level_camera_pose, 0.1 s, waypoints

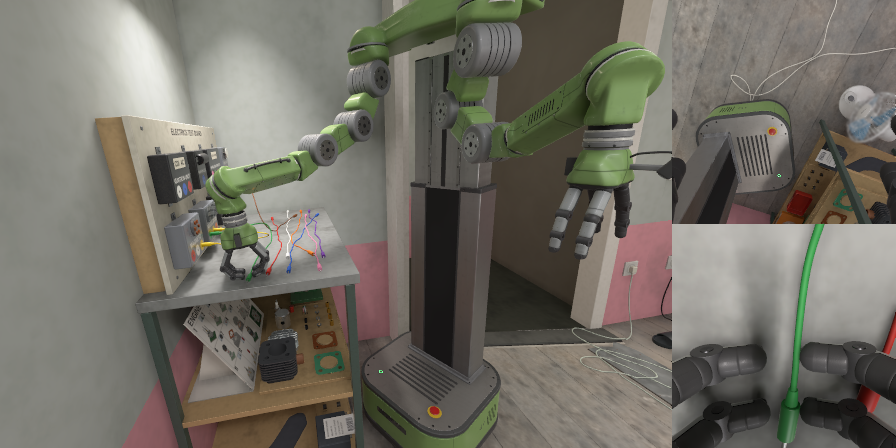R -262 350 751, 8 100 1, 97 -8 24, 17, tips 18 -17 130, 18 17 131, -18 17 131, -18 -16 130. L 422 198 490, 0 100 1, -86 0 -51, 126, tips 18 74 147, 18 -74 147, -18 -74 147, -18 74 147. Base. Camera 1199, -2 28 96, 100 7 0
R435588438508600501597492524017t500500500i500500500m500500500r500500500 L605550373500600501414500449126t500500500i500500500m500500500r500500500 B500500500

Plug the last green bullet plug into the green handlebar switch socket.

R435588438508600501597492524009t500502500i500494500m500494500r500505501 L605550373500600500414500450126
